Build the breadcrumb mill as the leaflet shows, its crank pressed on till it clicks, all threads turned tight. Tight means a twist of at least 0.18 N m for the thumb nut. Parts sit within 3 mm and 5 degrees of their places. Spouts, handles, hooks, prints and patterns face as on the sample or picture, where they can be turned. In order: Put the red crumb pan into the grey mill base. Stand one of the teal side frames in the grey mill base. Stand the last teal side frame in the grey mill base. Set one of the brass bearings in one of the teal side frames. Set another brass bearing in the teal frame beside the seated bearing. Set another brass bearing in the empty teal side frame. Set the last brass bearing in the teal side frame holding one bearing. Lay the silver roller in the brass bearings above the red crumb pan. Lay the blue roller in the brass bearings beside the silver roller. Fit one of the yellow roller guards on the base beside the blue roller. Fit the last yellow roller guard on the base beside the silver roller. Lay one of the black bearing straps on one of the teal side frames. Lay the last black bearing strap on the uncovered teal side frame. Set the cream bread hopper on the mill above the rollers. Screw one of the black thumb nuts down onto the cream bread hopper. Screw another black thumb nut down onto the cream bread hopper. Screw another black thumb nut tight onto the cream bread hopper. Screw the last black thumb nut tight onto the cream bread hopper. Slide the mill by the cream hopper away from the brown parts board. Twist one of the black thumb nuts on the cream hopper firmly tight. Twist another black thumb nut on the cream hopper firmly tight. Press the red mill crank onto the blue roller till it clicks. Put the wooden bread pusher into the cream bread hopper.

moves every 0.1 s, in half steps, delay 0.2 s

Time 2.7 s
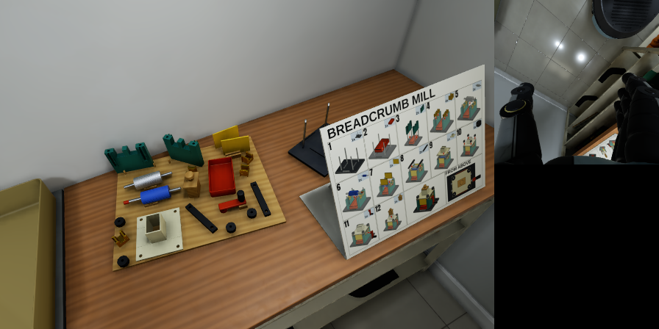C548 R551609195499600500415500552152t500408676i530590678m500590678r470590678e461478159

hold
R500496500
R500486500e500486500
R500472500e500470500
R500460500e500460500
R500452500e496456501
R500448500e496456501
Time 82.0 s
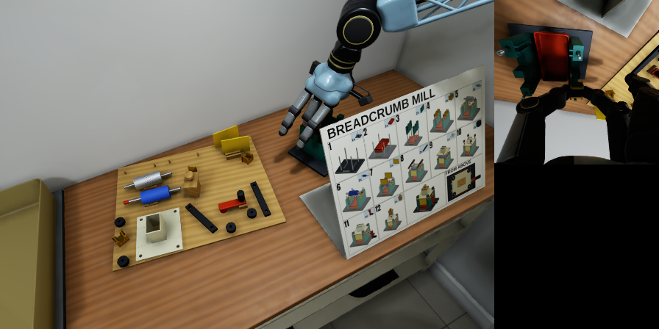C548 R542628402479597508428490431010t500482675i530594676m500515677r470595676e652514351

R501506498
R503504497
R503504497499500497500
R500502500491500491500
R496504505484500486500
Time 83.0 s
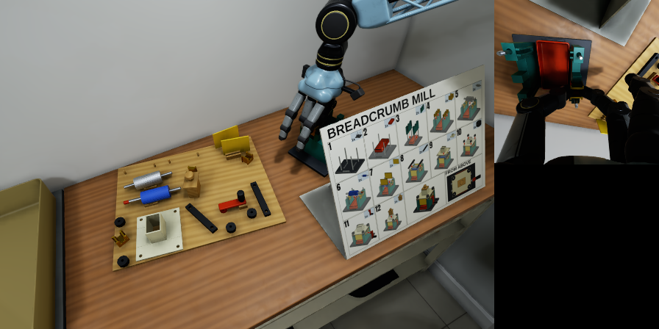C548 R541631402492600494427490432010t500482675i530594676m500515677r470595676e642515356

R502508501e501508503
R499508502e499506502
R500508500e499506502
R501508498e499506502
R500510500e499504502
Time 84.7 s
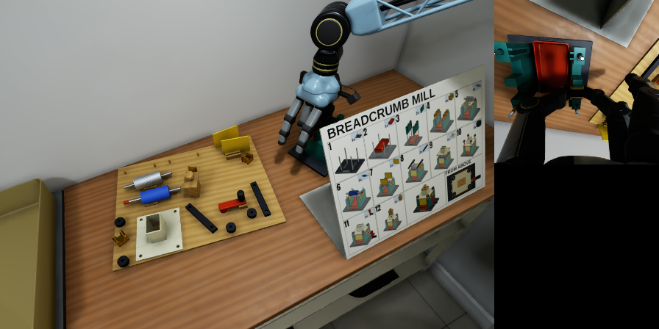C548 R541635402493599493427490433010t500482675i530594676m500515677r470595676e640519359

Rt500499500m500500499
Rt500499500
Rt500495500m500503500
Rt500490500i500513493m500509500r500514493
Rt500486501i500517491m500513501r500520489
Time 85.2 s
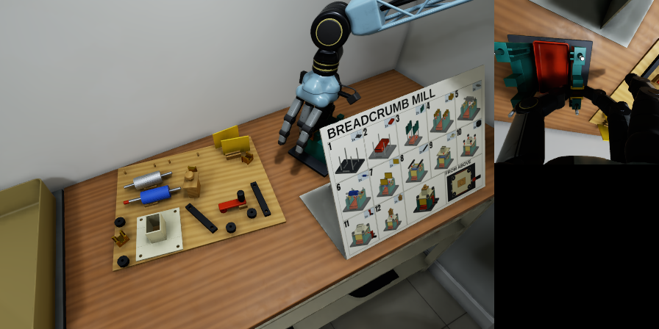C548 R541635402493599493427490433015t500480675i530594676m500518677r470595676e640519359

Rt500491501i500521488m500510501r500520488
Rt500496501i500518488m500504501r500515489
Ri500513491r500512491
Ri500509493r500509493
hold
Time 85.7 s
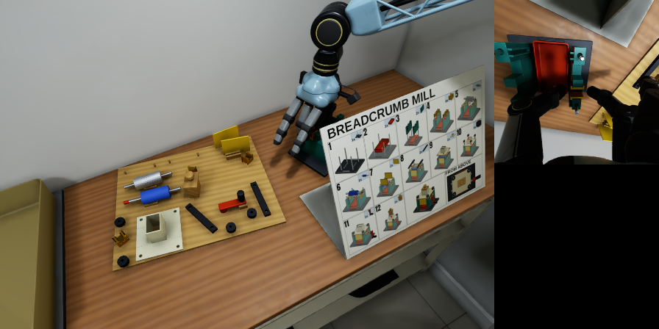C548 R541635402493599493427490433038t500468676i530615664m500530678r470615664e640519359

Ri500502498
R500498500
R500494500
R500486500i500503497
R498472499
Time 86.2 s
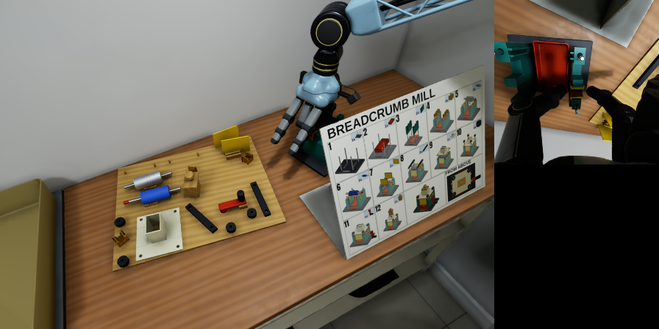C548 R541635402493599493427490433037t500468676i530622659m500529678r470624657e640519359

R495448496501502498500
R483432490501506498500
R460430478500514500500e480458491
R435444465500522500500e461462498
R410468452500530500500e436462507
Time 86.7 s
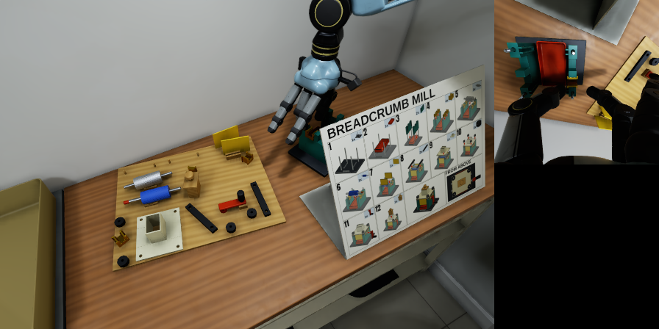C548 R539623401493600494425491435037t500468676i530622659m500529678r470624657e639511356

R390488443500534500500e415466515
R382506439499536497500e404476519
R382516439501538498500e398484518
R385520438500538500500e395488515
R386520437500538500500e390490511
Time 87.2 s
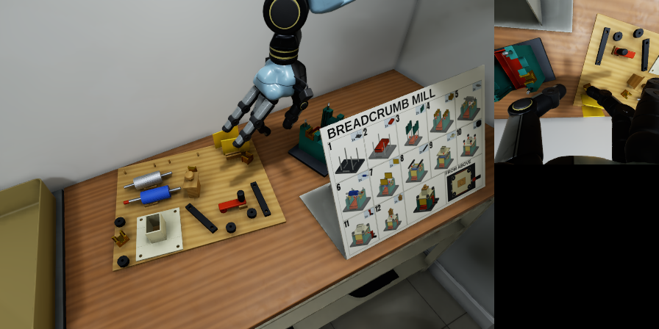C548 R512618387493600496408492461037t500468676i530622659m500529678r470624657e621502359

R385520438500538500500e386494506
R384520440500536500500e384496501
R383520438500536500500e383498497
R385520438500538500500e381502491
R385520438500538500500e381508487
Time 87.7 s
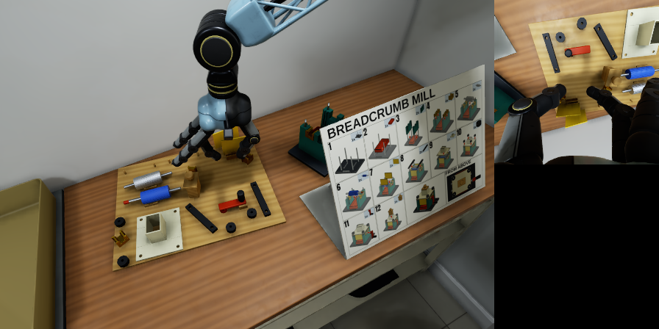C548 R477624369494600499400494499037t500468676i530622659m500529678r470624657e583500361

R385520438500538500500e384512481
R385520438502538501500e383516477
R385520438502536501500e384520471
R385520438500536500500e385524464
R385520438500538500500e386530461
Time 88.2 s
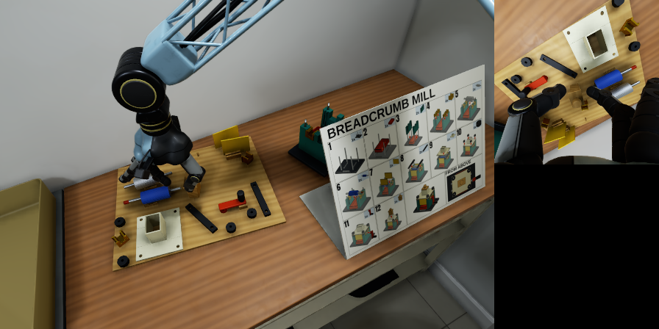C548 R449630354495600501405495531037t500468676i530622659m500529678r470624657e556503357

R389524440500536500500e390536458
R397530446500532500500e399538456
R413532455500528500500e417540461
R437534465501522503500
R463536479501512503500
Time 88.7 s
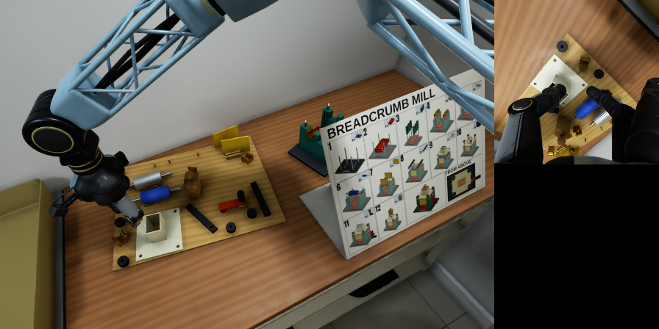C548 R420637338498600502420497561037t500468676i530622659m500529678r470624657e526512346

R482532492501506503500
R495524498
R498514499
hold
hold
